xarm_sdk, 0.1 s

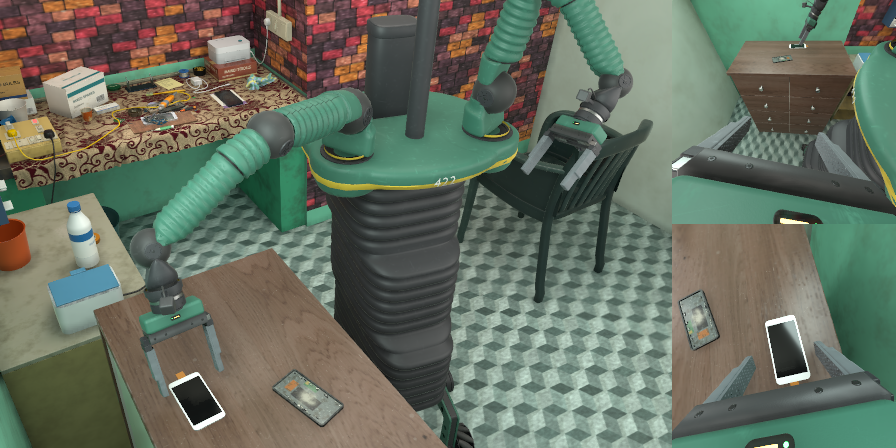R 480 -664 277, 42 12 -90, 25 -97 -1, 100. L 342 177 493, 24 -70 -67, -97 -14 -20, 110. Base. Camera 1311 -698 1212, -76 29 -58, 34 94 3
right.set_servo_cartesian([480.4, -664.0, 277.1, -179.4, -26.0, 14.0])
right.set_gripper_position(773)
left.set_servo_cartesian([341.8, 177.5, 493.1, -163.0, -45.7, -94.0])
left.set_gripper_position(850)
base.move(0.0, 0.0, 0.0)

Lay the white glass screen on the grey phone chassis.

right.set_servo_cartesian([497.2, -662.2, 264.0, -179.8, -26.4, 14.7])
left.set_servo_cartesian([341.0, 177.5, 493.2, -162.9, -45.7, -94.0])
